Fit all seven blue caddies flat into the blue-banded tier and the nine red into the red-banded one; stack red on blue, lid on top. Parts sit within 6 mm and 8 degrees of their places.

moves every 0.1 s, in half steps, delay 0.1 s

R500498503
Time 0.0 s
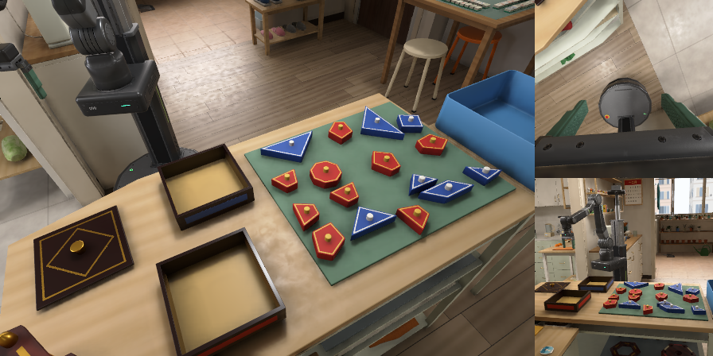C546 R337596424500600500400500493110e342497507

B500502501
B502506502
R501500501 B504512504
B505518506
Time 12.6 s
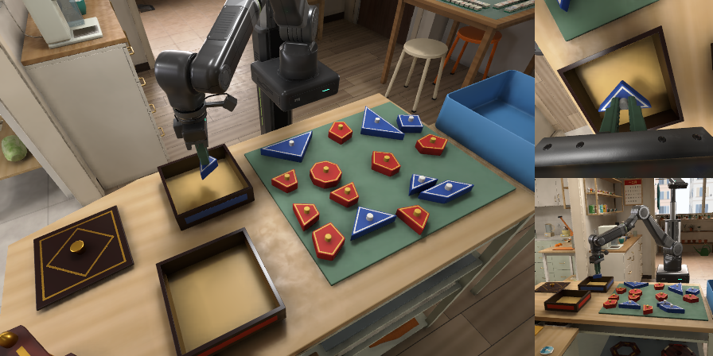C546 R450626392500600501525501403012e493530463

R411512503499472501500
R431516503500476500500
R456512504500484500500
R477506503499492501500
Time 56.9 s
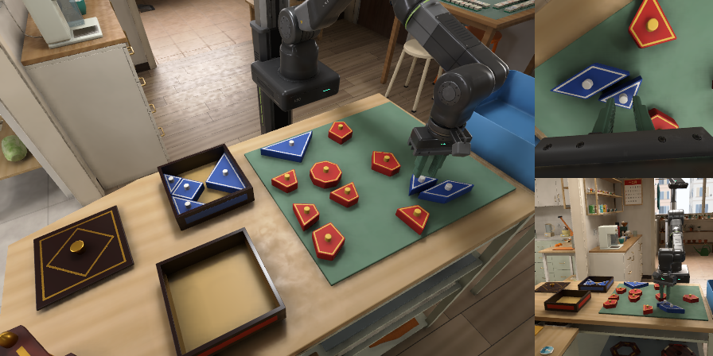C546 R590640385500600500400500497026e566537463

R499516501
hold
hold
hold
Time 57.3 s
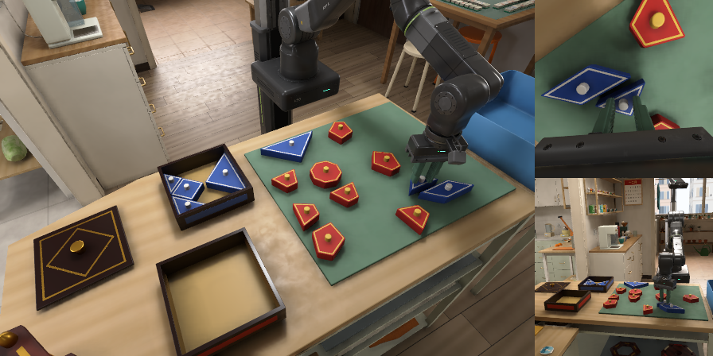C546 R590643385500600500400500497026e566538462

R500498503499500499474
hold
hold
hold
hold
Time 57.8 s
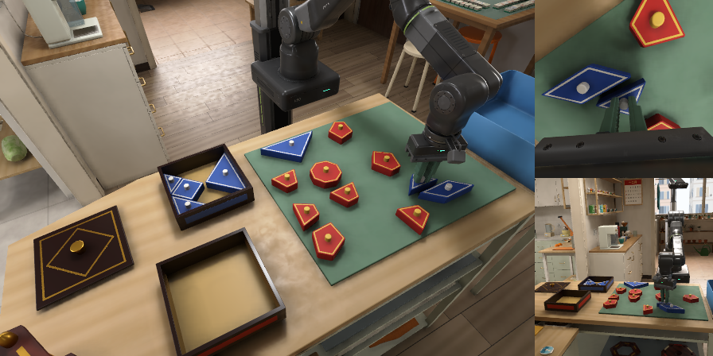C546 R590643385500600499400500497012e566538462

hold
R500494500
R500486500
R499470501
R499450501
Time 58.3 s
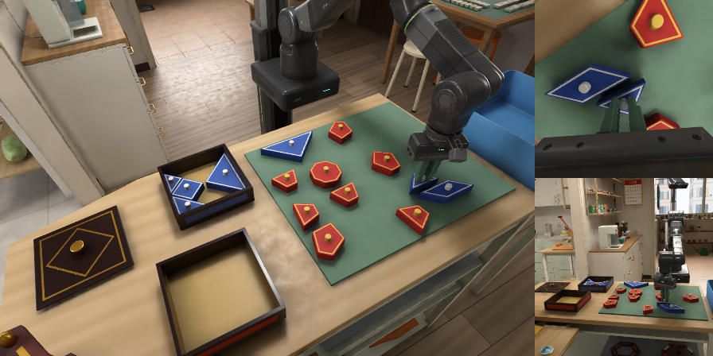C546 R590640385500600499400500497012e565536463

R493440501
R483440503
R460452502
R434468501
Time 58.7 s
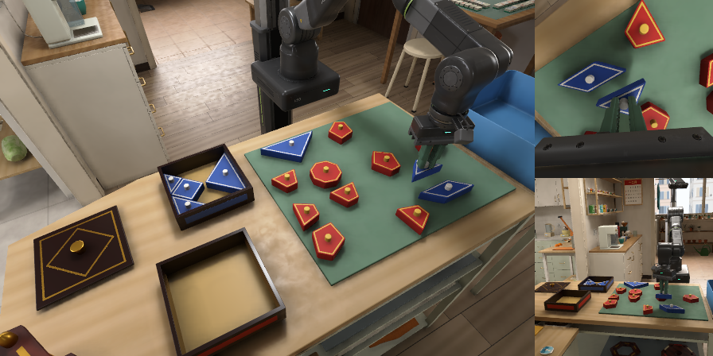C546 R586628385500600499400500497012e561530466

R411484500
R402492500501498501500
R398498502
R397498500
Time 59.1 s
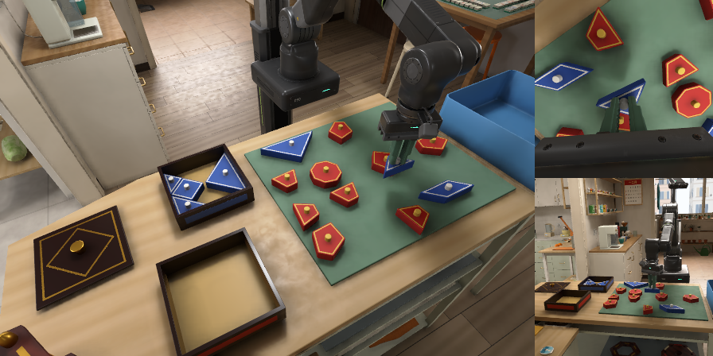C546 R565626385500600500400500496012e551526466

R397498500
R398498502500498500500
R398498502
R397498500
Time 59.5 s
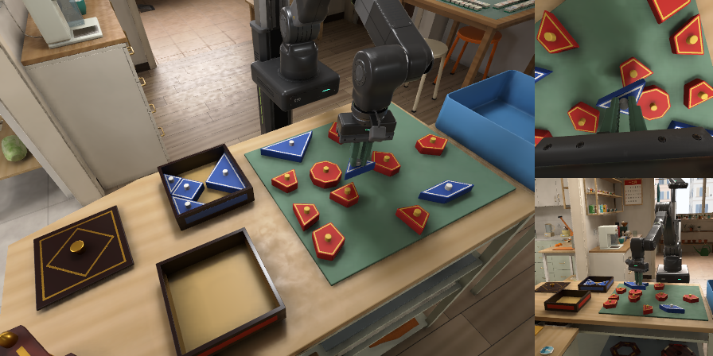C546 R542626384500600500400500495012e540523466

R397498500
R398498502
R400498500499498501500
R400498500
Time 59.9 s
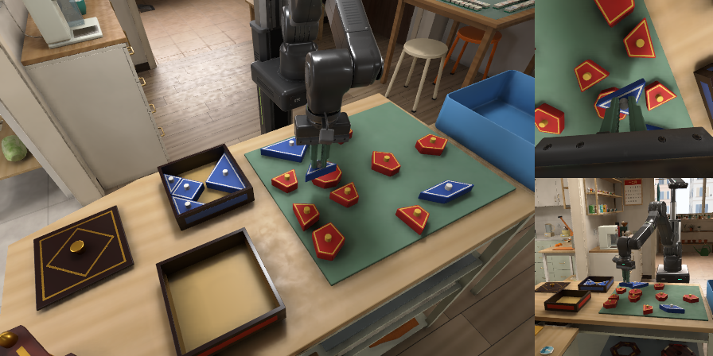C546 R520626384500600500400500495012e529522465

R400498503
R400498503
R398498502500498500500
R400498500
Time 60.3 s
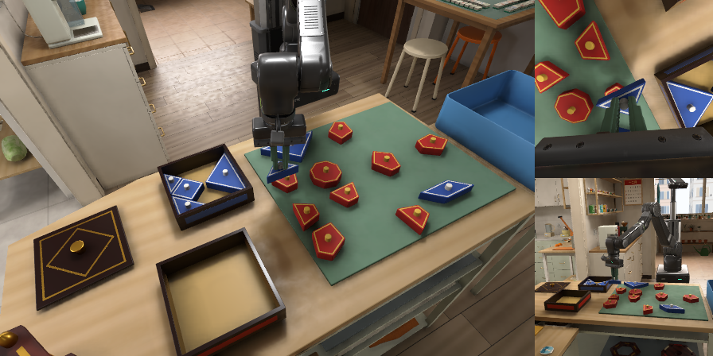C546 R497626384500600500400500494012e518524463

R400498500
R398498502
R398500502
R401504502
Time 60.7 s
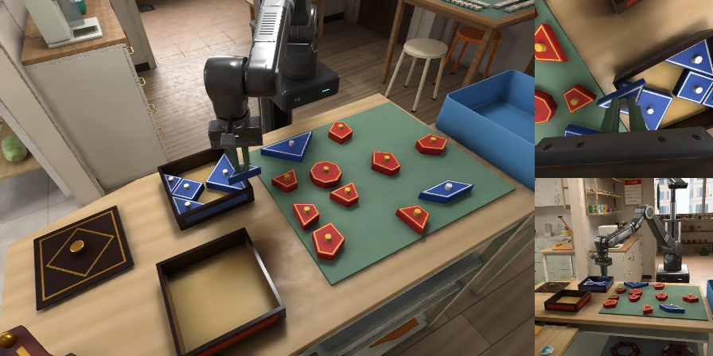C546 R474626383500600500400500493012e507528461

R409508502500498503500
R424514502
R446514502
R469510502
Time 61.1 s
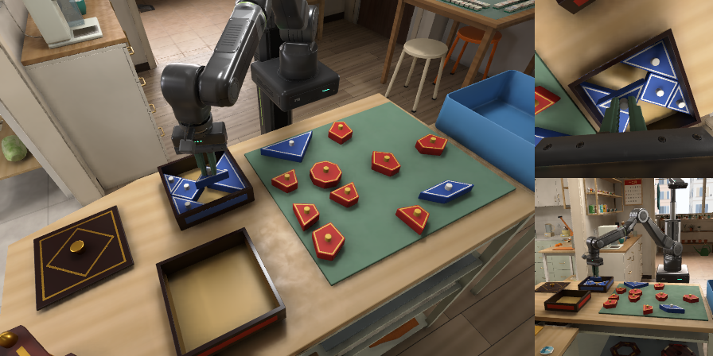C546 R457629383500600500400500493012e498533458

R486502503
R496500501
hold
hold
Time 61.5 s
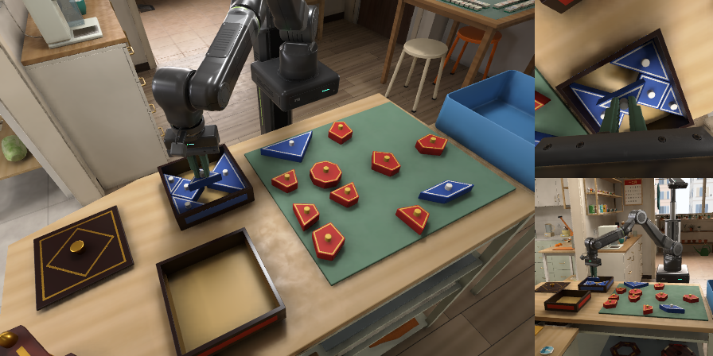C546 R455630383499600500400499493012e497534458

hold
hold
hold
R504496504
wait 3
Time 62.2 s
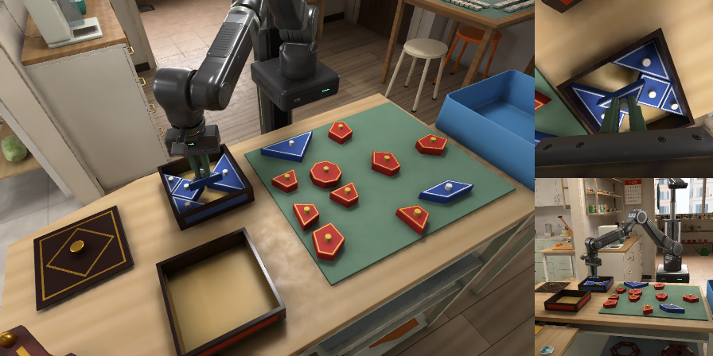C546 R455630383499600500400499493012e497534458

R500508503
R501518504
R500526503499500499500
R501528501
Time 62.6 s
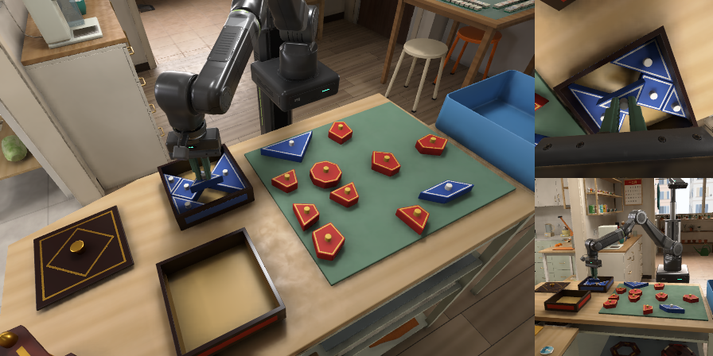C546 R455634383500600500400500493012e496535457

R500530503
R501530504
R500528506
R500522506
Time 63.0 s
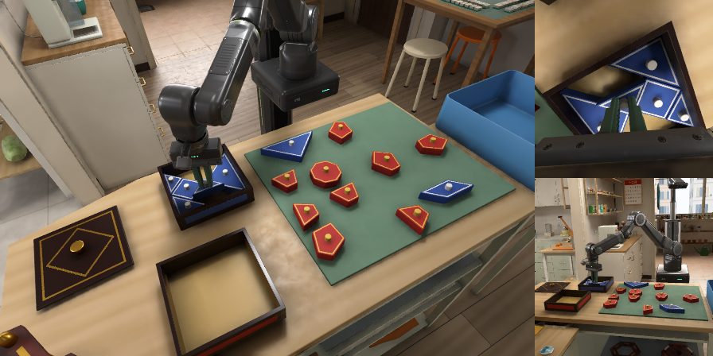C546 R455641384500600500400500493012e496538455

R499514504
R500510503
hold
hold
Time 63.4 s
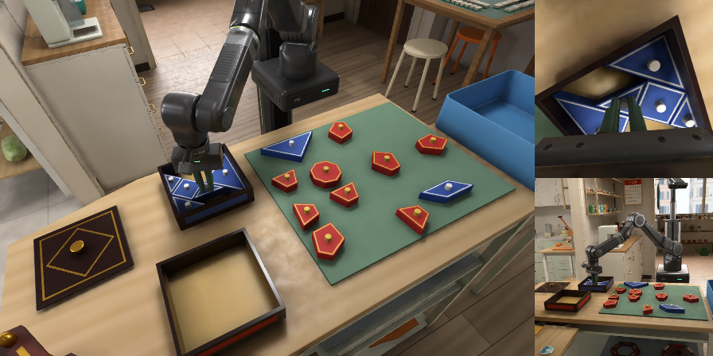C546 R455644384500600499400500493012e495539454

R501498501500500500514
hold
hold
hold
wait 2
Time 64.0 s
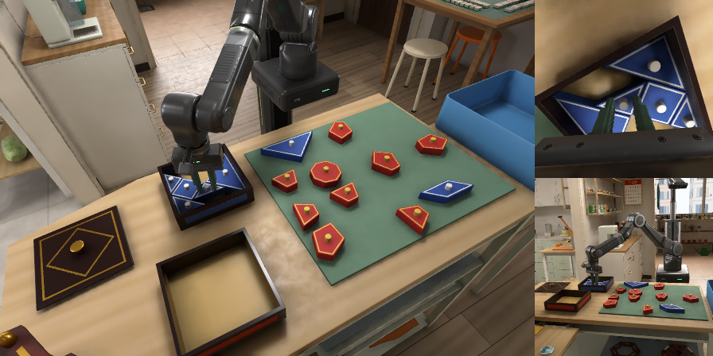C546 R455644384500600500400500493026e495539454

hold
R500490503
R500478503
R501458504
R503444503
R510454507
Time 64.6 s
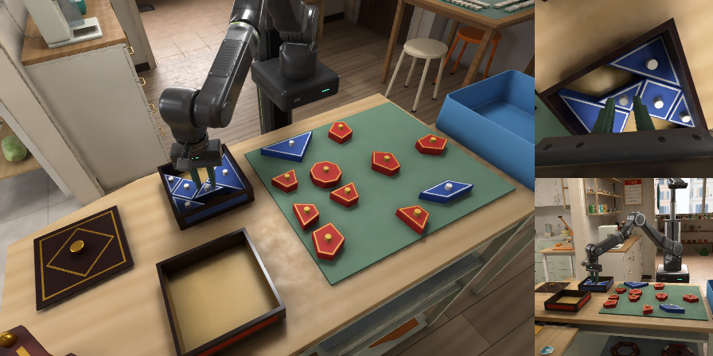C546 R455637384500600499400500493026e496536457

R522474517
R545488534
R566496550
R578498560
